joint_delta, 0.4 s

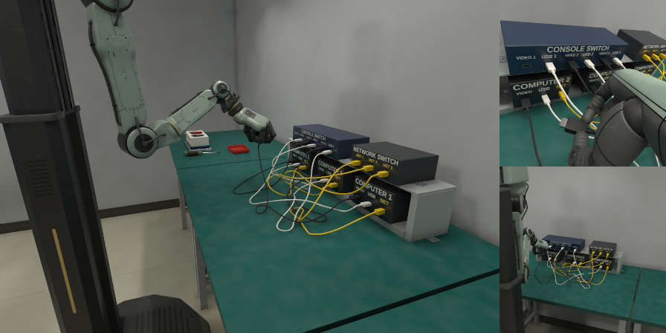R joints -23 -1 121 -27 -85 68, 558 120 957, 26 25 -93, 72 -69 2, 6, tips 23 39 129, 24 73 130, 8 54 75, -14 52 67. Torso joints 720. Base. Camera 181 -923 1211, 28 91 -30, 95 -30 -2

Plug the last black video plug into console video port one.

R477524472461474553494t500506498i501493497m500500500r500500499 B500500500
